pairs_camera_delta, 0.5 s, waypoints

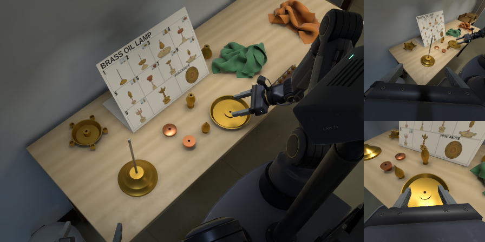R 206 -59 1405, -80 21 57, 16 -83 54, 70. L -206 251 866, 3 -41 91, 100 3 -2, 110. Base. Camera 1199, 0 -55 -84

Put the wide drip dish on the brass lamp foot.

R: position x=-10 y=+13 z=+21 rotation rx=-0.4 ry=-0.2 rz=-0.5 | L: position x=+0 y=-1 z=+0 | base forward=+0 left=+0 turn_left=+0.0
